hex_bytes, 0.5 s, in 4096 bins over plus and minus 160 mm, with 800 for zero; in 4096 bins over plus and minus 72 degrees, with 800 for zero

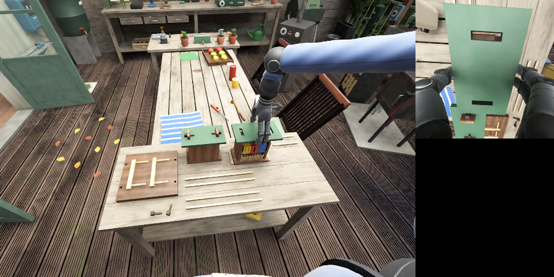R 244 645 647, -1 100 0, 11 0 -99, 124, tips 0 -75 177, 15 72 178, -15 72 178. Base. Camera 863, 0 73 68, 100 0 0

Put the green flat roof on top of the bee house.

7FE7CC94B800800800486800800800800800800800800800800800800
